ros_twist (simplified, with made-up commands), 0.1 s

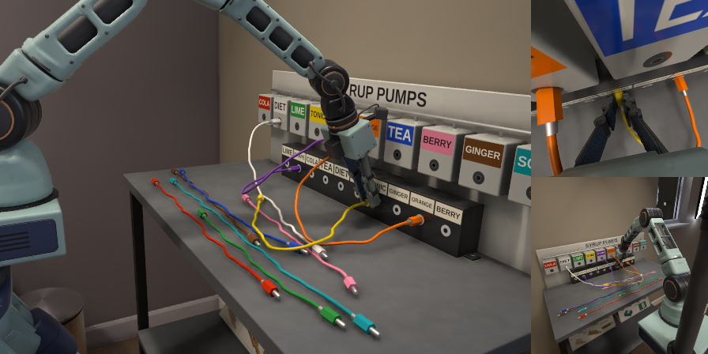R 708 -147 919, 45 0 -89, -1 -100 0, 15. Base. Camera 46 -869 1221, 47 84 -27, 88 -48 2

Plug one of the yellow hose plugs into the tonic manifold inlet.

twist: {linear: {x: -0.006, y: 0.000, z: -0.002}, angular: {x: 0.00, y: 0.00, z: 0.00}}
gripper: {position: 0.000}
cmd_vel: {linear: {x: 0.000, y: 0.000}, angular: {z: 0.00}}
